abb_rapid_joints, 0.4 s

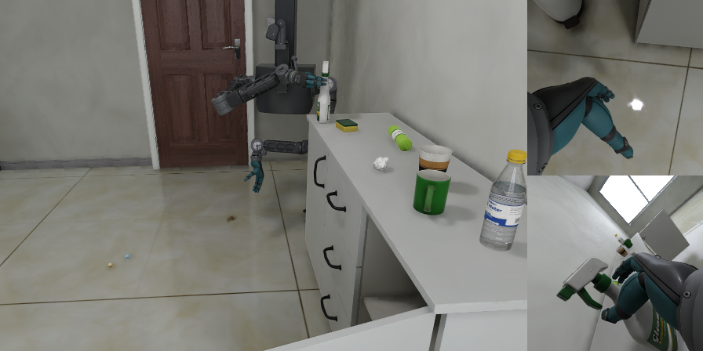R joints 81 7 -64 105 31 -51 132, 467 252 987, -3 99 -15, 100 3 2, 66, tips 15 6 124, 23 87 125, 6 87 125, -10 40 66. L joints 31 4 -77 91 20 -89 -135, 385 -118 403, 66 -36 -66, 52 -40 75, 96, tips 15 12 123, 21 -106 124, 4 -107 125, -13 -107 122. Torso joints 8. Base. Camera 2304 369 1281, -90 -20 -38, -21 98 -1
T_ROB_R: MoveAbsJ [80.8,7.4,-63.6,104.9,31.1,-50.8,132.2], vmax, fine, tool0;
T_ROB_R: g_MoveTo 66.0;
T_ROB_R: Set_thumb [15.0,6.3,124.3];
T_ROB_R: Set_index [23.5,87.3,125.5];
T_ROB_R: Set_middle [6.4,87.2,125.4];
T_ROB_R: Set_ring [-10.1,40.0,65.7];
T_ROB_L: MoveAbsJ [31.0,3.6,-77.2,91.3,19.5,-89.3,-135.5], vmax, fine, tool0;
T_ROB_L: g_MoveTo 96.0;
T_ROB_L: Set_thumb [15.1,12.2,123.0];
T_ROB_L: Set_index [21.1,-105.9,124.2];
T_ROB_L: Set_middle [3.8,-106.8,125.3];
T_ROB_L: Set_ring [-12.6,-106.9,121.6];
Set_torso [8.3];
Set_base [0.0,0.0,0.0];

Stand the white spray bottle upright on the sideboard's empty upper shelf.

T_ROB_R: MoveAbsJ [80.2,7.6,-63.9,104.4,29.0,-49.0,131.5], vmax, fine, tool0;
T_ROB_R: g_MoveTo 65.4;
T_ROB_R: Set_thumb [15.2,6.1,124.4];
T_ROB_R: Set_index [23.5,87.1,125.5];
T_ROB_R: Set_middle [6.4,87.0,125.4];
T_ROB_R: Set_ring [-10.1,40.0,65.8];
T_ROB_L: Set_thumb [15.0,12.0,123.1];
T_ROB_L: Set_index [21.1,-105.7,124.2];
T_ROB_L: Set_middle [3.9,-106.8,125.4];
